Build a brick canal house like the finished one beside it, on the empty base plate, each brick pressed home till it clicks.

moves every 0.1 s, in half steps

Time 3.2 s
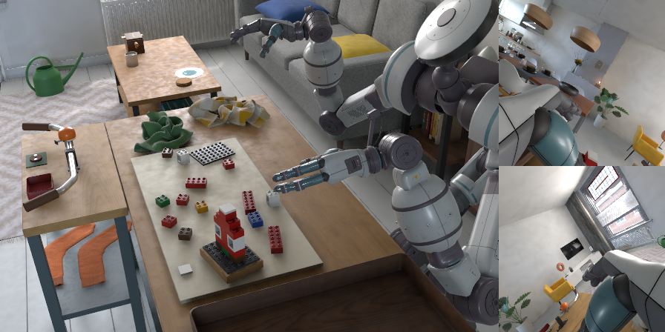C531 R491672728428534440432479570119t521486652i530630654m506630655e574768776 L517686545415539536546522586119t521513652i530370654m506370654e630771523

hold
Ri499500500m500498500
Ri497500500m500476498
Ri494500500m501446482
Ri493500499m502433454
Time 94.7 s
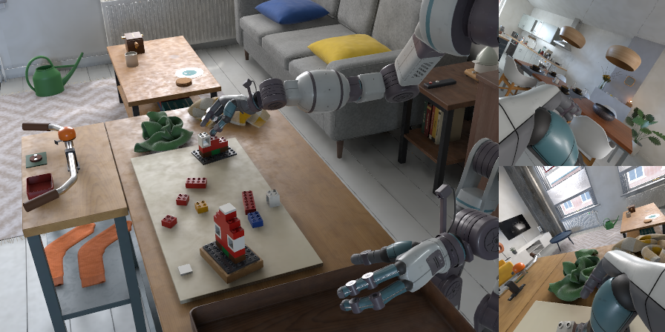C531 R454730696427558464458504590025t510527652i522589655m508554593e617707716 L539686452410539518528522593119t521514652i530370654m506370654e696722493

Rt509500501
R500494500t504497500i499503500
R500478497t502493500i499507500
R497464487500498500500
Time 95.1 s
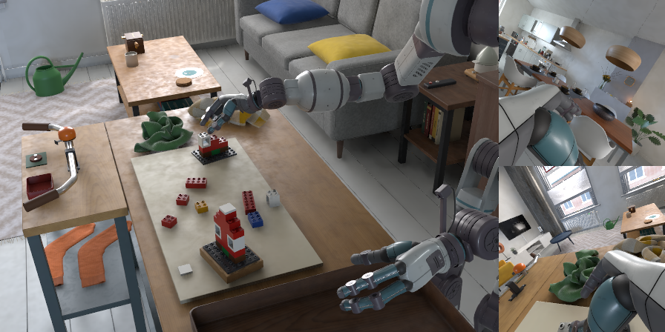C531 R453729695427558464457503590029t521524653i522592655m508554593e617706717 L539686452410539518528522593119t521514652i530370654m506370654e696722493

R494458467500494500500e482484512
R486472442500486500500e474480516
R482496417498474501500e468476518
R480520405497466500500e465472520
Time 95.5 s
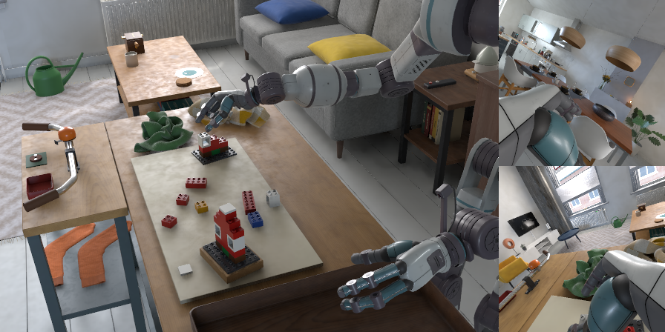C531 R451723684431558457449503586035t521520653i521596655m508554593e612703719 L539686452410539518528522593119t521514652i530370654m506370654e696722493

R478524400497460500500e458466524
R475524396498458501500e448460524
R477530395498458501500e438454525
R476526394497460503500e428448522
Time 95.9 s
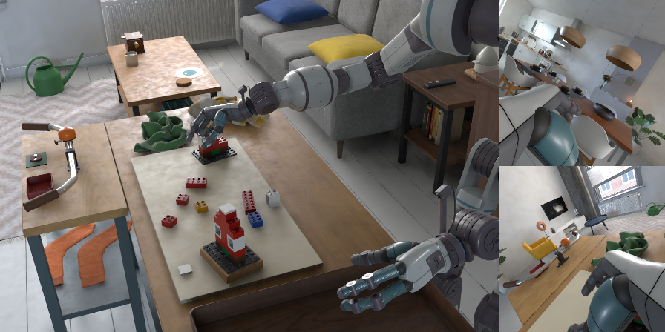C531 R447729663445557439428504569035t521520653i521596655m508554593e602696724 L539686452410539518528522593119t521514652i530370654m506370654e696722493

R476528394496460501500e417442518
R476526394497458500500e405436513
R476526394497458500500e394428506
R475526396498460501500e387424496
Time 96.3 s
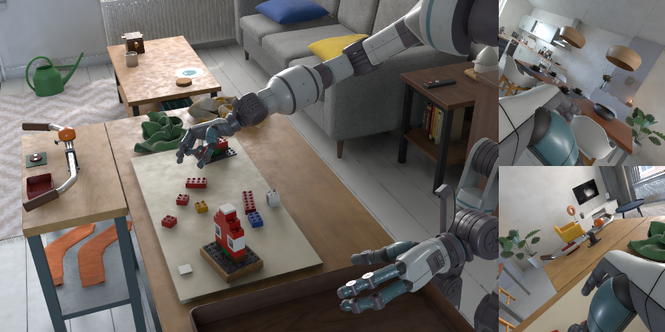C531 R443734641464556425411504546035t521520653i521596655m508554593e584685726 L539686452410539518528522593119t521514652i530370654m506370654e696722493

R475524399498462501500
R479526414498470501500
R483524429
R491526448500494500500
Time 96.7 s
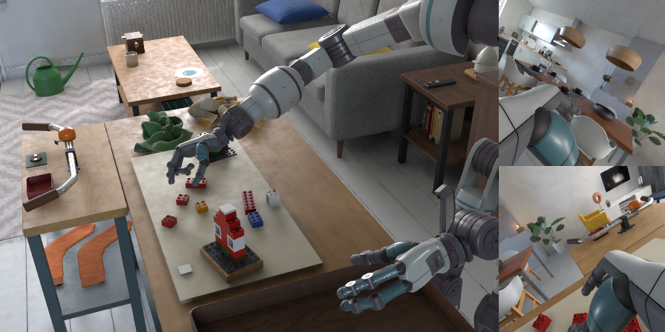C531 R439739623479554419404504528035t521520653i521596655m508554593e566675721 L539686452410539518528522593119t521514652i530370654m506370654e696722493

R495524468
R497518487
hold
hold
